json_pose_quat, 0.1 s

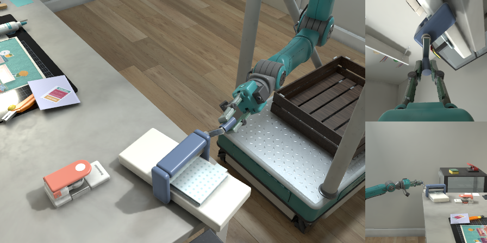R 842 189 114, 94 34 3, -20 63 -75, 20. Camera 1313 622 705, -45 -58 -68, -79 61 1
{"arm": {"position": [0.842, 0.189, 0.114], "rotation": [0.694, -0.394, 0.575, -0.179], "gripper": 0.020}}

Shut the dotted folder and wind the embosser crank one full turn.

{"arm": {"position": [0.845, 0.170, 0.122], "rotation": [0.717, -0.253, 0.648, -0.039], "gripper": 0.000}}
